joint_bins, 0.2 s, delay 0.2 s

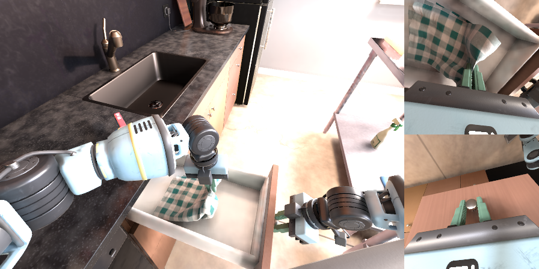R joints 82 80 -106 130 52 -32 4, 328 -274 807, 27 41 -87, -85 53 -1, 25. L joints 95 0 -89 77 82 -80 -124, 439 -105 883, -10 -15 -98, -34 -92 17, 3. Torso joints 459. Base. Head -12 44. Camera 162 -17 1380, 70 -15 -69, -21 -98 0

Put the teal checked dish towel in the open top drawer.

128 128 128 128 128 128 128 43 116 119 126 117 125 140 119 8 128 128 128 128 128 128
